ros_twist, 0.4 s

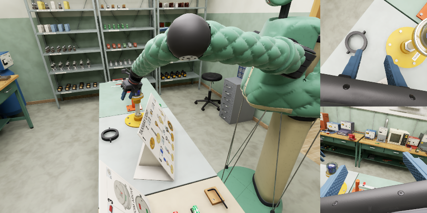R 722 -414 1330, 81 58 -7, 56 -74 37, 110. L 861 158 1030, 48 -14 -87, -58 -80 -18, 44. Base. Camera 478 1087 1474, 17 -87 -46, -98 -18 -2

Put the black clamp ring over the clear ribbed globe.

right_twist: {linear: {x: -0.001, y: 0.000, z: 0.000}, angular: {x: 0.00, y: 0.00, z: 0.00}}
right_gripper: {position: 0.110}
left_twist: {linear: {x: 0.066, y: 0.139, z: -0.186}, angular: {x: 0.28, y: 0.42, z: -0.38}}
left_gripper: {position: 0.034}
cmd_vel: {linear: {x: 0.000, y: 0.000}, angular: {z: 0.000}}
